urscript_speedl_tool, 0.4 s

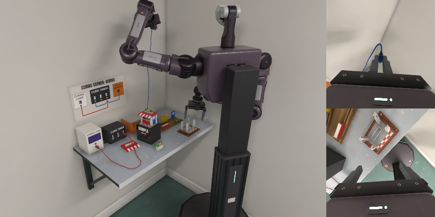R 205 677 1381, -14 99 -1, 99 14 3, 110. L -60 92 1583, 17 44 88, 96 -26 -6, 12. Base. Camera 828, -1 40 92, 100 1 0

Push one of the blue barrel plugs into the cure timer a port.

speedl(in_tool([0.000, 0.000, 0.000, 0.00, 0.00, 0.00]), a=5) # right
rq_move(0) # right
speedl(in_tool([0.000, 0.000, 0.000, 0.00, 0.00, 0.00]), a=5) # left
rq_move(255) # left
set_base([0.000, 0.000, 0.000])
